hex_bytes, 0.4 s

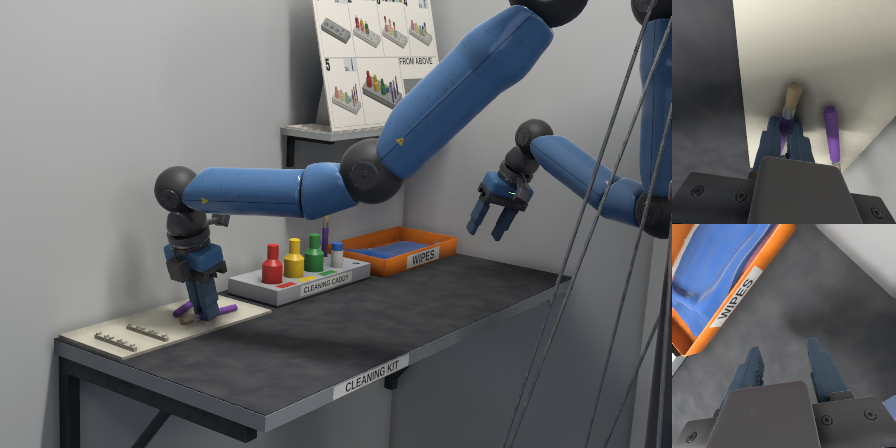R 329 420 1986, -33 91 26, 92 24 31, 50. L -195 495 1587, 19 96 23, -76 0 65, 12. Base. Camera 517, 1 21 98, 100 -5 0

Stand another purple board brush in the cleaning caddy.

8008008008008008007817997C172A7D2844849FFF800800800
